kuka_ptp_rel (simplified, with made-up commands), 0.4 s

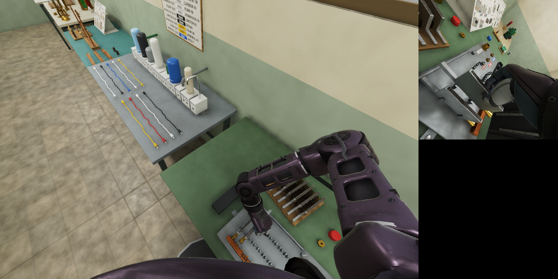R joints 72 28 -134 106 89 -73 -150, 236 -165 127, -16 10 -98, -67 -74 4, 4, tips 14 33 103, 18 50 104, 3 50 104, -9 34 55, -18 32 50. Torso joints 902. Base. Camera 124 2 794, 59 4 -81, 6 -100 0

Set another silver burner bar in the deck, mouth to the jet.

PTP_REL {A1 -1.94, A2 -1.19, A3 -0.48, A4 -3.19, A5 -0.36, A6 1.25, A7 -1.15}
GRIP(0.0)
SET_torso({t1 1.6})
